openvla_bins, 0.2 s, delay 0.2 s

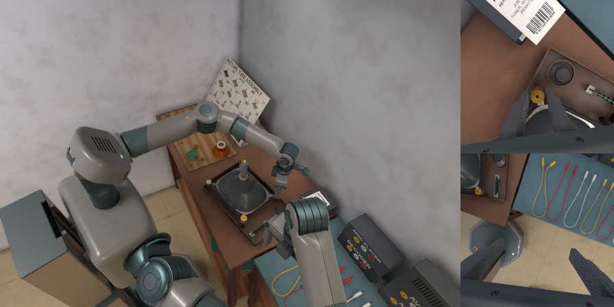R 147 294 759, -2 65 76, 63 60 -50, 128. L 211 170 1247, -2 65 76, -25 73 -63, 33. Base. Camera 1144, 2 -65 -76

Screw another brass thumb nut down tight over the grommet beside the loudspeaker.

128 128 128 128 128 128 255 128 128 128 127 161 167 37 128 128 128
